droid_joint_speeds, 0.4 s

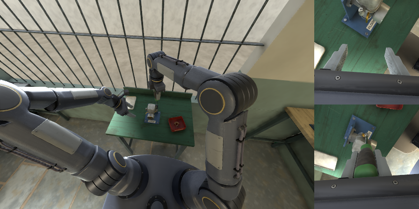R joints -46 47 -12 68 -8 78 97, 469 80 1070, 0 0 -100, -84 -54 0, 29. L joints 46 14 32 120 4 36 -82, 404 234 964, 24 -44 -87, -87 -49 0, 70. Torso joints 527. Base. Head 9 52. Camera 47 13 1534, 61 9 -79, 15 -99 0

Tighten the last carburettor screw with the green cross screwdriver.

[0.15, -0.02, 0.29, -0.05, -0.19, 0.08, -1.14, 0.83, 0.00, 0.00, 0.00, 0.00, 0.00, 0.00, 0.00, 0.36, 0.000, 0.000, 0.000, 0.000, 0.00, 0.00]
